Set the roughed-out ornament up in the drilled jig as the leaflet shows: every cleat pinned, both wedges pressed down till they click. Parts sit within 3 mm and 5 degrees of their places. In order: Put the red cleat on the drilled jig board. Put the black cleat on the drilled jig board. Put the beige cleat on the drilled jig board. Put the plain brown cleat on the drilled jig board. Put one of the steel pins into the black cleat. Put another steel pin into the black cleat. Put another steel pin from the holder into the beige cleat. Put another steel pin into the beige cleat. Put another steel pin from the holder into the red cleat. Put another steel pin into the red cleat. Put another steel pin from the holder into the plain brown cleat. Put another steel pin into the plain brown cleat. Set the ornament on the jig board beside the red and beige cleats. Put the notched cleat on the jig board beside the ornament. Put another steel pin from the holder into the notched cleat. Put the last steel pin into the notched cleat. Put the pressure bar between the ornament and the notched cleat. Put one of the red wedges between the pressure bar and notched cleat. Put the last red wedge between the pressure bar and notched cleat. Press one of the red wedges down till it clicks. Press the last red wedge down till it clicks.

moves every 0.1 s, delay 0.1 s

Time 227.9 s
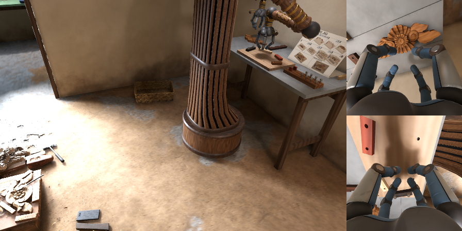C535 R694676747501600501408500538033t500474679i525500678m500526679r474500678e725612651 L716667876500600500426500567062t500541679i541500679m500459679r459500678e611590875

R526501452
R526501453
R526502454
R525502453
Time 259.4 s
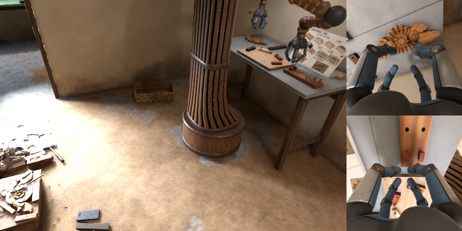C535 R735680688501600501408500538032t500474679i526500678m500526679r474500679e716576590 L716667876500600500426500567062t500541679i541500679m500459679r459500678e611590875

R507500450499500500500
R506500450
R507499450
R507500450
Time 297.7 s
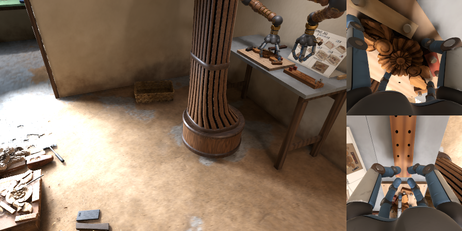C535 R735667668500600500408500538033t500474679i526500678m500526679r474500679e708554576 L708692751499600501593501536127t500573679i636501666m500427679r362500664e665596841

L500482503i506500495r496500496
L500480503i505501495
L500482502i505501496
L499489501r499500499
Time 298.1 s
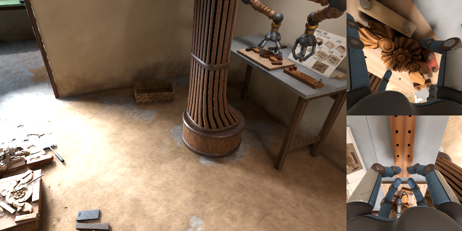C535 R735667668500600500408500538033t500474679i526500678m500526679r474500679e708554576 L708686751499600501593500536127t500573679i641500662m500427679r355500658e665594843

L499496500i503500497
Li504500496
Li504500496
Li503500497
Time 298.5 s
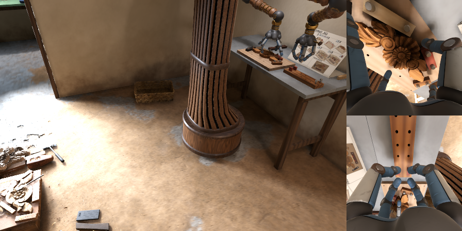C535 R735667668500600500408500538033t500474679i526500678m500526679r474500679e708554576 L708683751499600501593501536127t500573679i641500662m500427679r355500658e666593844

hold
Lt500502501i501500499m500499501r501500502
Lt500511503i494500504m500490502r509500508
Lt500521503i483500511m500476502r523500516
Lt500528500i475500513m500474500r531500518
Lt500524498i480500509m500474498r527500514
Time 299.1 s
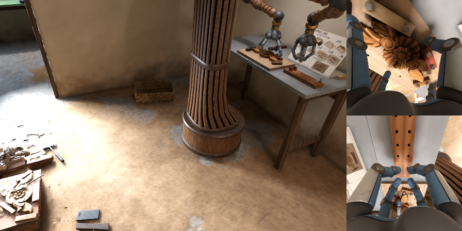C535 R735667668500600500408500538033t500474679i526500678m500526679r474500679e708554576 L708683751499600501593501536148t500584682i631500670m500417681r363500665e666593844

Lt500515497
Li496500500
Lt500504499m500497499
Lt500502499
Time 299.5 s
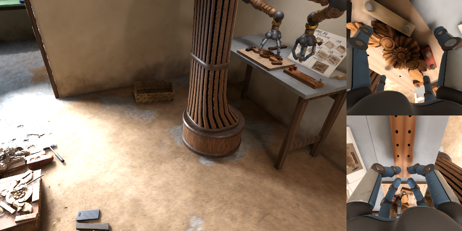C535 R735667668500600500408500538033t500474679i526500678m500526679r474500679e708554576 L708683751499600501593501536195t500608679i610500679m500391679r389500679e666593844

L500495502500498500500t500490500i494500500m500505500r506500500
L502487505500495500500t500487500i489500500m500511500r512500500
L506485511500489500500t500488500i488500500m500512500r512500500
L511490519500482500500t500493500i488500500m500511500r511500500
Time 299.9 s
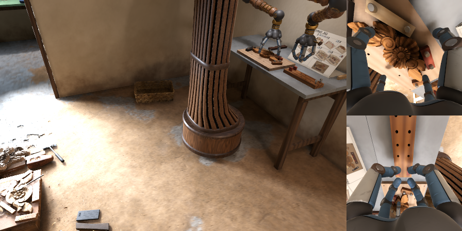C535 R735667668500600500408500538033t500474679i526500678m500526679r474500679e708554576 L709680752499600501592501540185t500601679i604500679m500396679r396500679e666592844

L516496525500476500500t500495500i488500500m500511500r511500500e489503509
L518501528500472500500t500496500i488500500m500511500r511500500e487506508
L519504529500471499500t500495500i488500500m500511500r511500500e486509506
L519505529500471499500t500493500i488500500m500511500r511500500e487510505
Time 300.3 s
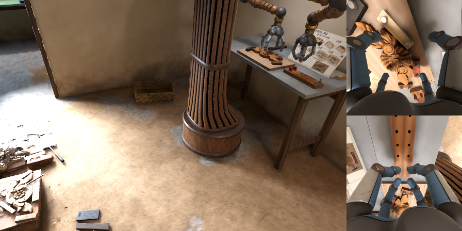C535 R735667668500600500408500538033t500474679i526500678m500526679r474500679e708554576 L716678762498600500572501569163t500593679i589500679m500411679r410500679e660593849

L519505529500471499500t500492500i488500500m500511500r511500500
L519505528500471499500t500492500i488500500m500511500r511500500
L519504529501471499500t500492500i488500500m500511500r511500500
L518504529501471500500t500491500i488500500m500511500r512500500
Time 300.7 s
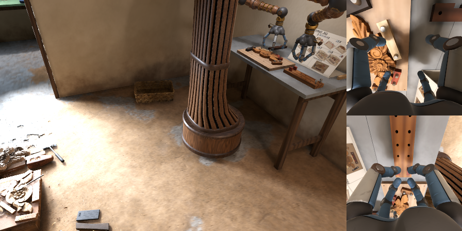C535 R735667668500600500408500538033t500474679i526500678m500526679r474500679e708554576 L725681775499600500534501594141t500584679i574500679m500424679r423500679e654598851

L519504529500471499500t500491500i488500500m500512500r512500500
L519505528500471499500t500491500i488500500m500512500r512500500e496506498
L518505528501472499500t500490500i488500500m500512500r512500500
L519504529501472499500t500488500i489500500m500512500r512500500
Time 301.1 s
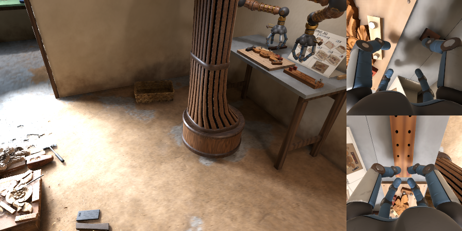C535 R735667668500600500408500538033t500474679i526500678m500526679r474500679e708554576 L735683789499600499483501599113t500571679i559500679m500439679r439500679e651602850

L518504529501471499500t500488500i495500500m500506500r506500500
L518504528501471499500t500488500i496500500m500506500r506500500
L519504528501471499500t500488500
L519505528500471499500t500495499i490500498m500511498r511500498e506502493
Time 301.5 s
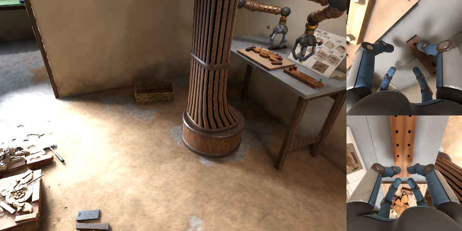C535 R735667668500600500408500538033t500474679i526500678m500526679r474500679e708554576 L743685801499600500446500584091t500558679i551500679m500447679r447500679e650605848

L518505528500472499500t500498500i499500500m500501500r501500500e507500494
L517505527501474499500t500498500i501500500r499500500e508500493
L514508522501478499500
L509509515501485499500
